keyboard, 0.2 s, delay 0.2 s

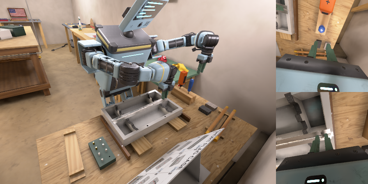R 222 545 800, 0 100 1, 81 -1 59, 17. L 462 370 890, -1 100 -1, 80 1 59, 28. Base. Camera 643, 3 54 84, 100 -6 0

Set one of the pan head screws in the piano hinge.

R> f1
